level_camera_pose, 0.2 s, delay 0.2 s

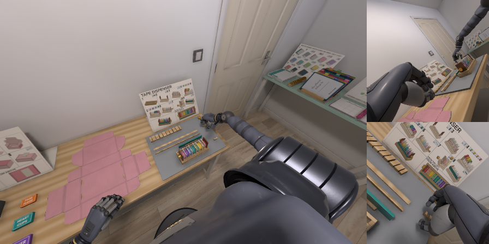R 155 684 570, -10 99 10, -66 -14 74, 20, tips 15 23 124, 15 71 125, 6 43 74, -10 41 66, -21 40 60. L -272 627 87, 35 62 70, -28 79 -55, 5, tips 15 -37 125, 21 -57 125, 4 -57 126, -13 -58 122, -28 -59 109. Base. Head -34 49. Camera 759, 0 75 66, 100 0 0
R539671392490599510434486574020t500500500i500500500m500500500r500500500l500500500 L432657272535562570472579445005t500500500i500500500m500500500r500500500l500500500 B500500500 E500500

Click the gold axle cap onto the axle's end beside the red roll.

R535671408510596526423491563020i501500500 Lm500501499r500499500
